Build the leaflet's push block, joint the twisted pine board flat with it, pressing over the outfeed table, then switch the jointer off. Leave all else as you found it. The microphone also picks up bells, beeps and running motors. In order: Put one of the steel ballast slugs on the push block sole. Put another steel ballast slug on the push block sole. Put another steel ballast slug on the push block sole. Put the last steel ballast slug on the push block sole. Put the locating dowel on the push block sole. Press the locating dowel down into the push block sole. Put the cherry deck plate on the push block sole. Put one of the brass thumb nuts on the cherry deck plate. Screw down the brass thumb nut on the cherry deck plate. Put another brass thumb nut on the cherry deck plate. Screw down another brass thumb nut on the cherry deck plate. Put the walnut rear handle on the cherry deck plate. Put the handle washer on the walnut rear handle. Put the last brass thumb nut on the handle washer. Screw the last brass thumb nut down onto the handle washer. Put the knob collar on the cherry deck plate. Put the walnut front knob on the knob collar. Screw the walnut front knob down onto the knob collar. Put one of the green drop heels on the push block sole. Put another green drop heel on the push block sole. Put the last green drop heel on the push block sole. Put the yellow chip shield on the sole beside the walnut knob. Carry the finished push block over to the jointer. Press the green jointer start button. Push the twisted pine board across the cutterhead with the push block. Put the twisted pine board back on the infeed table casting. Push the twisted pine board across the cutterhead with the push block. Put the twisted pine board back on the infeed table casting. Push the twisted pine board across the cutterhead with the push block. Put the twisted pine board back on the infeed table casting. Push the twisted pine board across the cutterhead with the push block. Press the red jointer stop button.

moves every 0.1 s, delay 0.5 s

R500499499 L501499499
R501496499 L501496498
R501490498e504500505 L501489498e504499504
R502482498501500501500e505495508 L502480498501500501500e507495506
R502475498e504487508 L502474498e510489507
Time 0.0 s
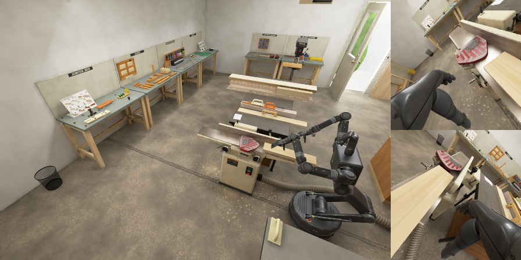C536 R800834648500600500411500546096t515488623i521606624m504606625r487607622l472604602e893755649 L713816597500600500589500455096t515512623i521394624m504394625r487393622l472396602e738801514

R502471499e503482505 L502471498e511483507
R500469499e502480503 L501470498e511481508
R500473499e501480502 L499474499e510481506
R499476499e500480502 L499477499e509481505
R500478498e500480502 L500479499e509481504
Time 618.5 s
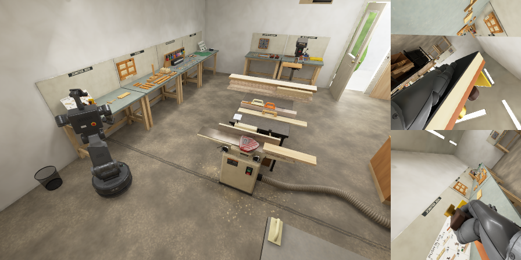C536 R120779779419484556558493581000t517548616i521553624m505536618r489542618l473556609e213822746 L128795807528411537446453430029t556396574i527357597m504347602r482355598l460378585e087797700

B498490495
Lt500501501 B498490495
Rr500499500l501497499 Lt500501501 B497489495
B497489495
B498490495
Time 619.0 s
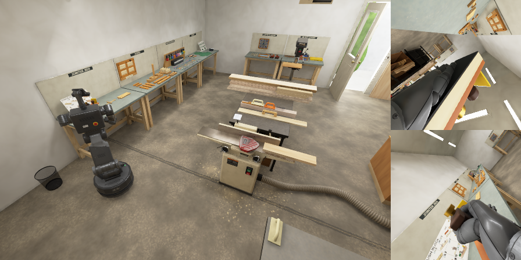C536 R128779782420484558559493580000t517548616i521553624m505536618r489542618l473556609e220822747 L136795810529411537445453431029t555396574i527357597m504347602r482355598l460378585e093797703

Lt498500501 B498490495
B498490495
Lt500500501 B498491495
B498492496
Lt499500501 B498492496
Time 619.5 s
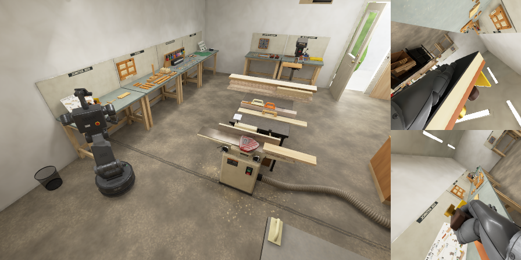C536 R135779784421484559561493579000t517548616i521553624m505536619r488542618l472555609e227822748 L144795813529411536444453432029t555396574i527357597m504347602r482355598l460378585e099797706

Lt499501501 B498492497
Lt500501501 B498493497
B499494497
B499495497
Rr501499500 B499496498
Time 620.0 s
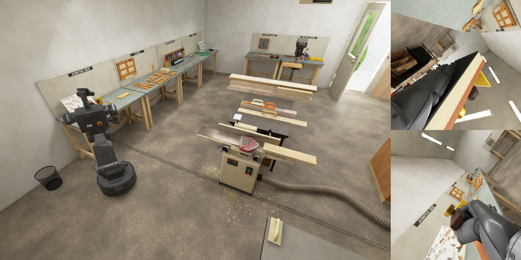C536 R142779787422484561562493578000t517548616i521553624m505536619r488542618l472555608e233822749 L151795815530411536443453433029t555396574i527357597m504347602r482355598l460378585e104797709

B499497499
hold
hold
B500499499
hold
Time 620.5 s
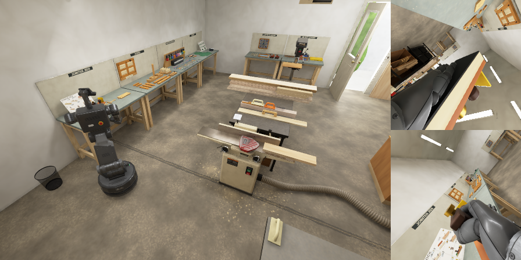C536 R147779788423484561563493577000t517548616i521553624m505536619r488542618l472555608e237822749 L157795816530411535442453433029t555396574i527357597m504347602r482355598l460378585e108797711

B500498499
B499497499
B499496498
B499495498
B499495497
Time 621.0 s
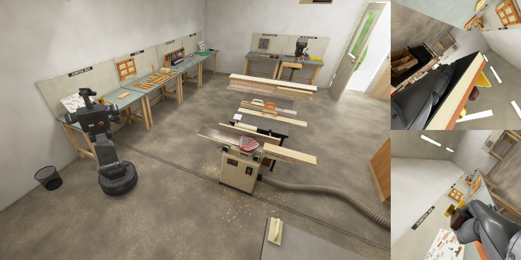C536 R148779788423484562563493577000t517548616i521553624m505536619r489542619l473555608e238822749 L158795816530411535442454433029t555396574i527357597m504347602r482355598l460378585e109797712

B498494497
B498493497
B498492496
B498491496
B498491496
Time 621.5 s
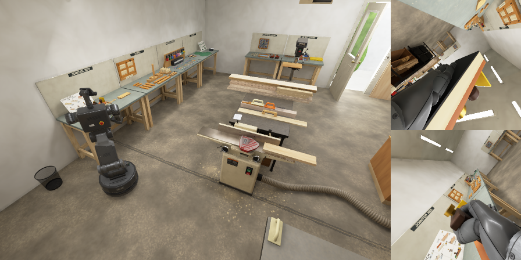C536 R151779789423484562564493577000t517548616i521553624m505536619r489542619l473555608e240822750 L160795817531411535441454434029t555396574i527357597m504347602r482355598l460378585e111797713

B498491496
B498490495
Lt499501501 B498489495
Lt499500501 B498490495
B498490495
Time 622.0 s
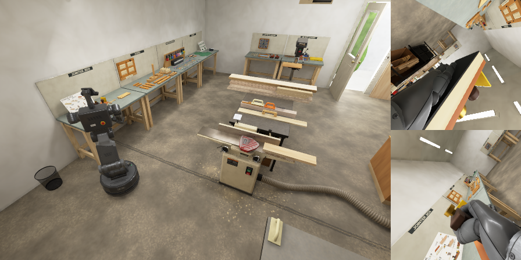C536 R156779791424484563565493576000t517548616i521553624m505536619r489542619l473555608e245822750 L166795818531411535440453435029t555396574i527357597m504347602r482355598l460378585e116797715

B497489494
Lt495499500 B497489495
Lt496499500 B498490495
Lt496499500 B498490495
Lt497499501 B498490495
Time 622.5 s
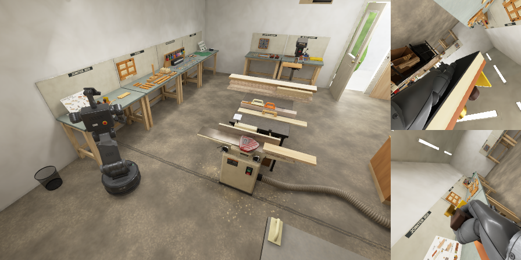C536 R164779793425484564566493575000t517548616i521553624m505536619r489542619l473555608e252822750 L174795820532412534439453436030t555396574i527357597m504347602r482355598l460378585e122797717

B498491496
B498492496
Lt500501501 B498492496
Lt502502501 B498492496
B498493497
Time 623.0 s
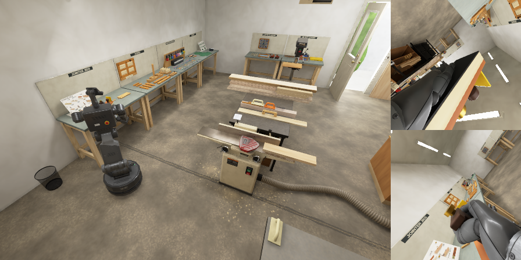C536 R172779795426484566567493574000t517548616i521553624m505536619r489542619l473555608e259822751 L182795822532411533438454437028t551395574i527357597m504347602r482355598l460378585e128797720

Lt500500501 B499494497
Lt498499501 B499495498
Lt497499500 B499496498
Lt499501500
Lt499501500 B500498499
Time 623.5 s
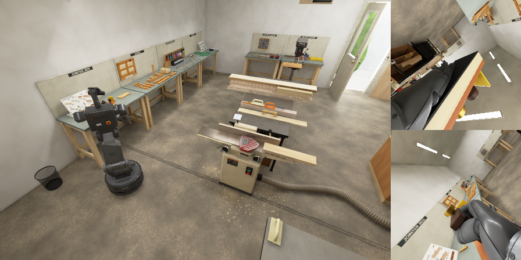C536 R178779796428485567569493572000t517548616i521553624m505536619r489542619l473555608e265822751 L189795823533411533437454438028t551395574i527357597m504347602r482355598l460378585e133797723

Lt501501501
Lt502501501
B499499499
Lt500500501 B499498499
B499497498
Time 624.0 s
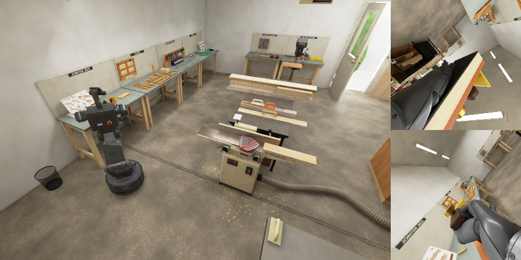C536 R181779797428485568569493572000t517548616i521553624m505536619r489542619l473555608e268822751 L193795824533412532437453438028t550394574i527357597m504347602r482355598l460378585e136797724

B499496498
Lt499500500 B499495498
Lt500501500 B499494498
B499494497
B498493496
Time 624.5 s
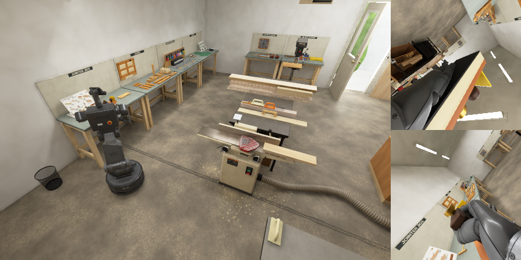C536 R182779797428484568569493572000t517548616i521553624m505536619r489542619l473555608e269822751 L194795824533411533436453439028t552395574i527357597m504347602r482355598l460378585e137797724

B498492496
Lt501500501 B498491496
Lt502501501 B498491495
Lt500500501 B498490495
Lt499500500 B498490495
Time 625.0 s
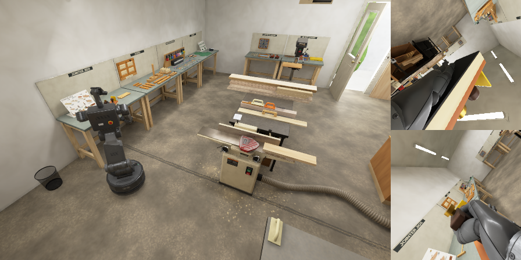C536 R185779798429485568570493571000t517548616i521553624m505536619r489542619l473555608e272822751 L197795825534412532436453439028t551395574i527357597m504347602r482355598l460378585e140797725

B498490495
Rm500499500l502498500 B498490495
B497489495
R501497499500499500500 B497489495
B497489495
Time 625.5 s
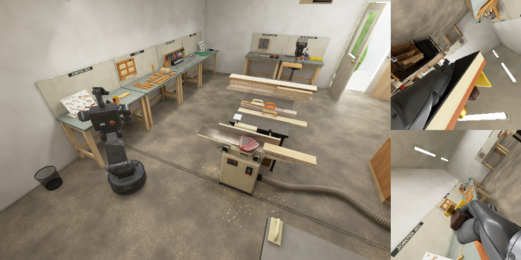C536 R193779799430484570571493570000t517548616i521553624m505536619r489542619l473555608e278822751 L205795826534412532435453440029t552395574i527357597m504347602r482355598l460378585e145797727

B498490495
R500498499499500499500t505530481m500498499l501498499 B498490495
B498491495
B498491496
B498492496
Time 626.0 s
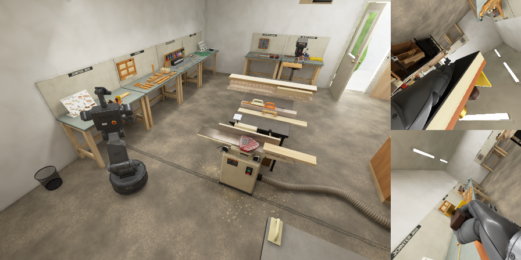C536 R201779801431484571572493569000t517548616i521553624m505536619r489542618l473555609e285822751 L213795827535411531434453441028t551395574i527357597m504347602r482355598l460378585e152797729

B498492496
B498493496
B499493497
B499494498
B499495498
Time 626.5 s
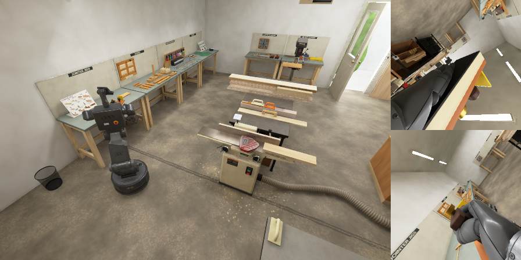C536 R208779802432484572573493568000t517548616i521553624m505536619r489542618l473554608e292822750 L221795828535412530433453443028t551395574i527357597m504347602r482355598l460378585e158797732

B499497498
Rm501497498r499500500l500499500 B499497498
Lt500500501
hold
hold
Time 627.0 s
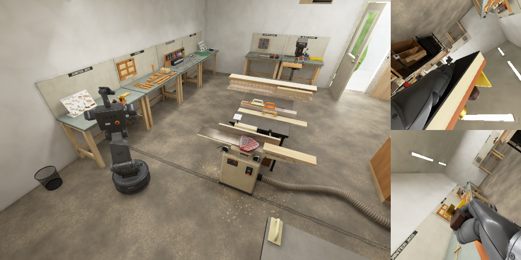C536 R213779803433484573574493567000t517548616i521553624m505536619r489542618l473554608e296822750 L227795829536411530432453443028t551395574i527357597m504347602r482355598l460378585e163797733

Rt506529481m500497498 B500499500
Lt499500500 B500498499
B499496498
B499495498
Lt500501501 B499495498
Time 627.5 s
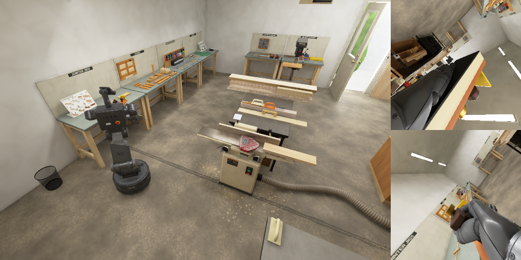C536 R216779803434483573575493566000t516548616i521553624m506535619r488542619l472555609e298822750 L229795829536412530432453444028t552395574i527357597m504347602r482355598l460378585e164797733

B499494497
B498493496
B498492496
B498492496
B498491496
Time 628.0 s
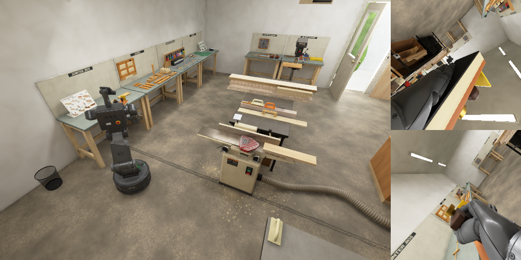C536 R217779803434484573575493566000t517548616i521553624m505535619r488542619l472555609e300822750 L231795829536411529431453444028t551395574i527357597m504347602r482355598l460378585e166797734

B498491496
B498490495
B498490495
Lt501500500 B498490495
B497490495
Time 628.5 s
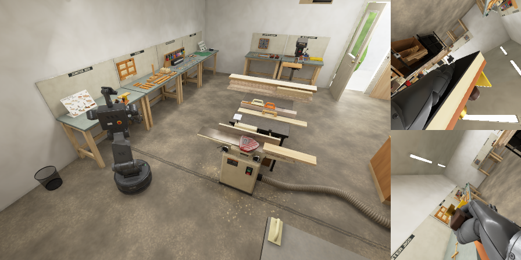C536 R222779804435484574576493565000t517548616i521553624m505535619r488542619l472555609e304822749 L236795830536411529431453445028t551395574i527357597m504347602r482355598l460378585e170797735

B497489495
Lt499500500 B498490495
B498490495
B498490495
B498490495
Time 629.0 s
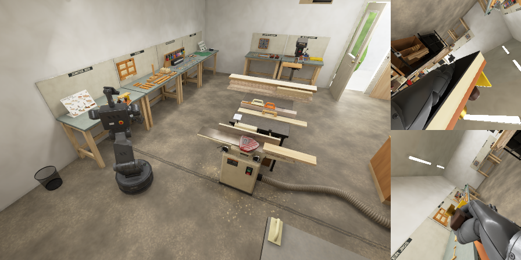C536 R230779805436483575577493564000t517548616i521553624m505535619r488542619l472555609e311822749 L245795830537412529430453446028t551395574i527357597m504347602r482355598l460378585e177797737

Lt501500501 B498491495
B498491496
Lt499500501 B498491496
Lt499500501 B498492496
Lt499501501 B498493497
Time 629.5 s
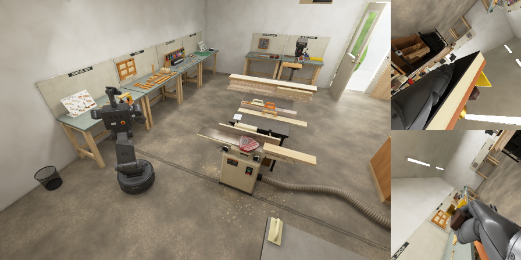C536 R237779805437484576578493562000t517548616i521553624m505535619r488542619l472555609e318822748 L252795831537412528429453447028t551395574i527357597m504347602r482355598l460378585e183797739

Rm500498499 B498494497
Lt500501500 B499495498
B499496498
B499497498
Lt502501501 B500498498
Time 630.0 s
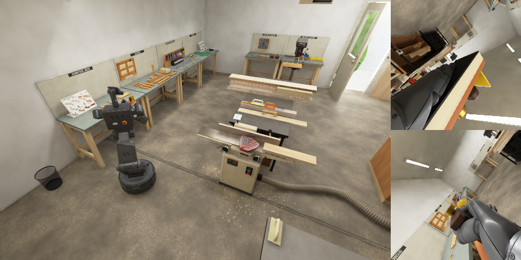C536 R245779806439484578579493561000t517548616i521553624m505535619r488542619l472555609e324822747 L260795831538412527428453449028t552395574i527357597m504347602r482355598l460378585e189797740

B500498499
Lt502501501
Lt500500501
B500499500
Lt499500500 B499497499
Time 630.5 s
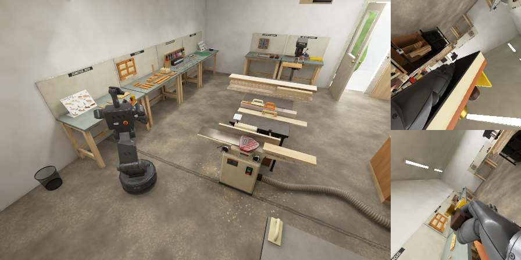C536 R249779806440484578580493560000t517548616i521553624m505535619r488542619l472555609e327822746 L264795831538412527427453449029t552395574i527357597m504347602r482355598l460378585e192797741

Lt498500500 B499496498
B499495497
Lt500500501 B499494497
B499494497
B498493497
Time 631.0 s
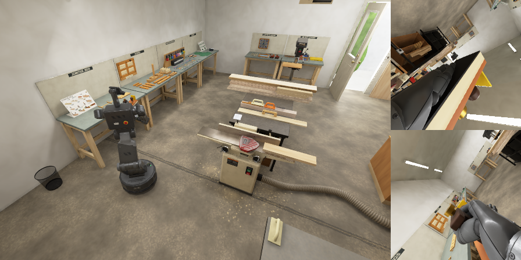C536 R249779806440483578580493560000t517548616i521553624m505535619r488542619l472555609e328822746 L265795831538412527427453449029t553396574i527357597m504347602r482355598l460378585e193797741

Lt499500500 B498492496
Lt498499500 B498491496
Lt499500500 B498491496
B498491496
B498490495
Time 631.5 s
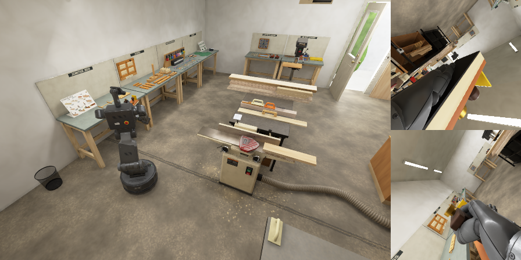C536 R253779806440483579580493559000t517548616i521553624m505535619r488542619l472555609e331822746 L269795831538412526427453450028t552395574i527357597m504347602r482355598l460378585e196797742

B498490495
B497489495
B497489495
Rt505529482r501499499l502498499 B497489494
B498490494
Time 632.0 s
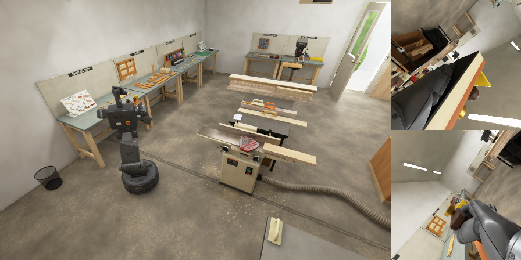C536 R260779806442484580581493558000t517548616i521553624m505535619r488542619l472555609e337822745 L276795831539412526426453451028t551395574i527357597m504347602r482355598l460378585e202797743

B498490495
B498490496
Rl501500500 B498491496
B498491496
B498492496
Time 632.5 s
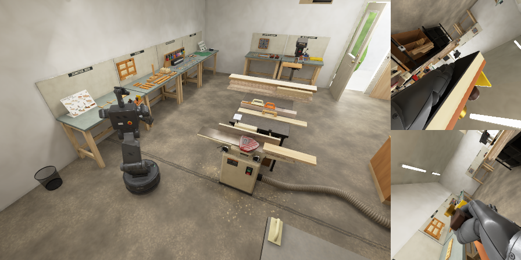C536 R268779806443484581582493556000t517548616i521553624m505535619r488542618l473554608e344822743 L285795831539411525425453453028t551395574i527357597m504347602r482355598l460378585e209797744

B498492496
Rr500501500l499500500 B498493496
Lt499500501 B499494497
B499495498
B499496498
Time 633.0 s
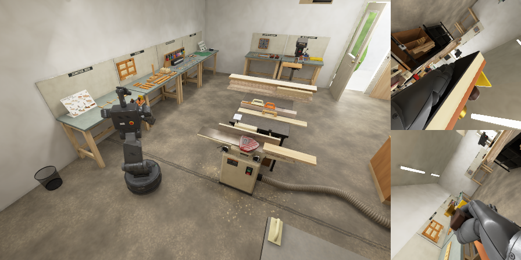C536 R276779807445484582583493555000t517548616i521553624m505535619r489541618l474555608e350822742 L293795831540411524424454454028t551395574i527357597m504347602r482355598l460378585e215797745

Lt500501501 B499497498
B500497499
hold
Lt500500501
B499500499
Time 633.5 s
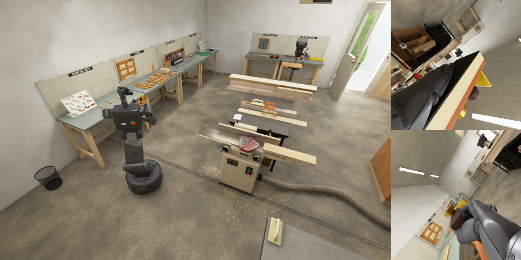C536 R281779806446484582584493554000t517548616i521553624m505535619r489542618l472555608e354822741 L298795830540411524424454455028t551395574i527357597m504347602r482355598l460378585e220797746

B499498499
B499497498
Lt499500500 B499496498
B499495497
B499494497
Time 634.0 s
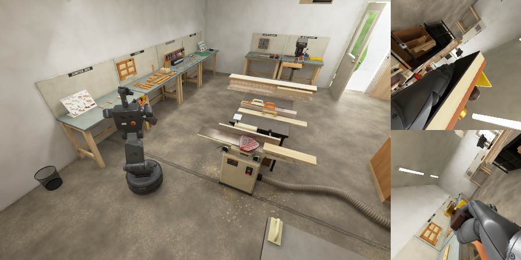C536 R282779807446484582584493554000t517548616i521553624m505535619r489542618l472555608e356822741 L300795830540412524424453455028t551395574i527357597m504347602r482355598l460378585e221797746

Lt501501500 B499493497
Lt500501500 B498492497
B498492496
Lt501500501 B498492495
Lt504501501 B498491495
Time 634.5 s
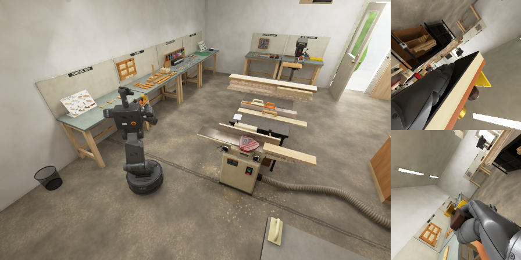C536 R285779806447484583584493553000t517548616i521553624m505535619r489542618l472555608e358822740 L302795830540411523423453456028t551395574i527357597m504347602r482355598l460378585e223797746

Lt502500501 B498490496
Lt499500500 B498489496
B497489495
B497490494
Rm501497498l500498500 Lt497499500 B498490495
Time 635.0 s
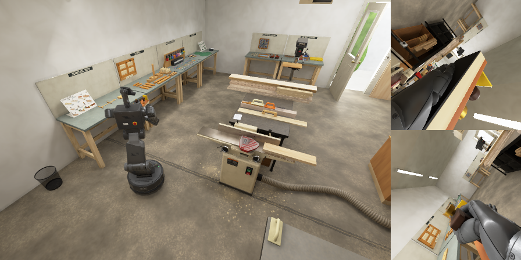C536 R291779806448483584585493552000t517548616i521553624m505535619r489542618l472555608e363822739 L309794829541411523423454457029t551395574i527357597m504347602r482355598l460378585e228797747

Lt497499500 B498490495
B498490495
Rm500496497l501498500 Lt498500501 B498490495
B498490496
B497491496
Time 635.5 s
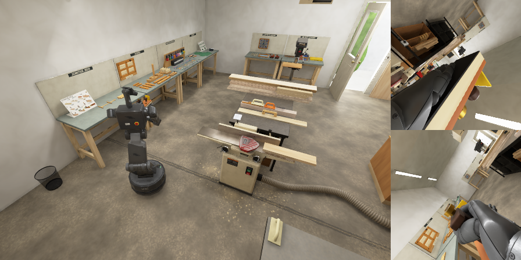C536 R299779806449484585586493550000t517548616i521553624m505535619r489542618l472555608e369822737 L317795829541412522422453458028t552395574i527357597m504347602r482355598l460378585e235797747

Rm500498499l501497499 B498492496
B498492496
B499493496
B499494497
B499495498
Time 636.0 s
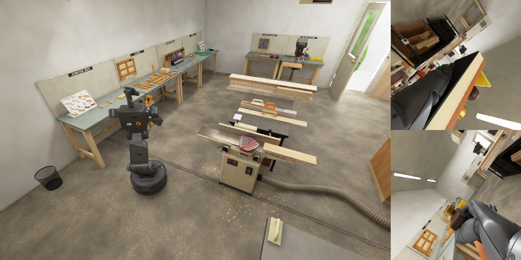C536 R306779805451484586587493549000t517548616i521553624m505535618r489542618l472555609e376822736 L325795828541411521421454459028t550394574i527357597m504347602r482355598l460378585e242797748

B499496498
B499497498
B499498499
hold
hold
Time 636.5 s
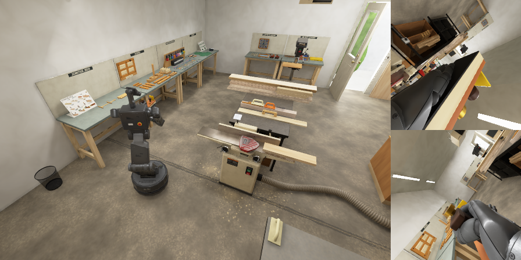C536 R312779805452484586588493547000t517548616i521553624m505535618r489542618l472554608e380822734 L331795827542412521421453461028t550394574i527357597m504347602r482355598l460378585e247797749

B500499500
B499498500
B499497500
B498496500
B498496500
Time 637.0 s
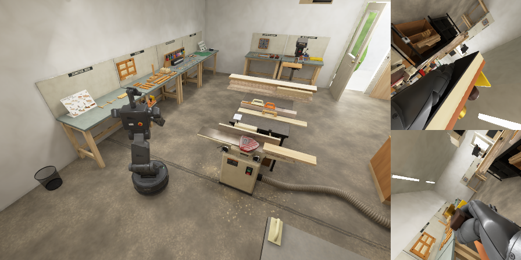C536 R314779804452484586588493547000t517548616i521553624m505535618r489542618l472554608e382822733 L334795826542411521421453461028t550394574i527357597m504347602r482355598l460378585e248797748

B497495500
B497495500
B497494500
B497493500
B496492500
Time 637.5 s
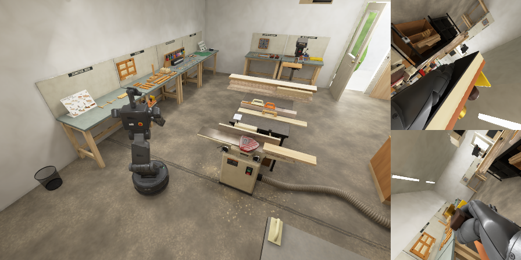C536 R315779804452484586588493547000t517548616i521553624m505535618r489542618l472554608e383822733 L334795826542411521421454461028t550394574i527357597m504347602r482355598l460378585e250797748

B496492500
B496492500
B496491500
B495491500
B495491500
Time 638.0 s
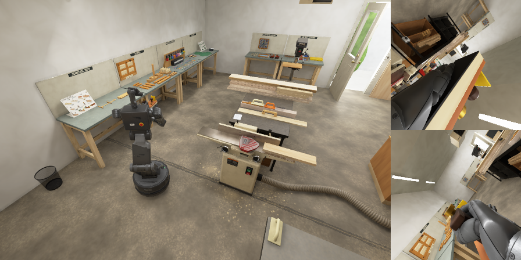C536 R318779802452484586588493547000t517548616i521553624m505535618r489542618l472554608e386822732 L337795825542411521421454461028t550394574i527357597m504347602r482355598l460378585e253797747

B495491500
B495490500
B495490500
B495490500
Ri498471484m500499500 B495490500
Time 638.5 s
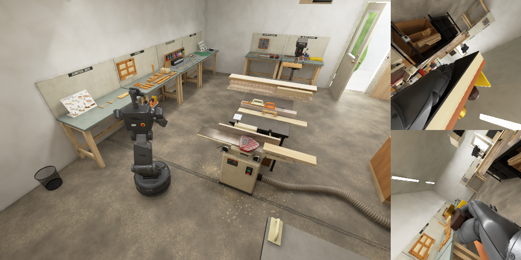C536 R323779800452484586588493547000t517548616i521553624m505535618r489542618l472554608e391822729 L342795823542411521421453461028t550394574i527357597m504347602r482355598l460378585e257797744

B495491500
B495491500
B496491500
B496491500
B496492500
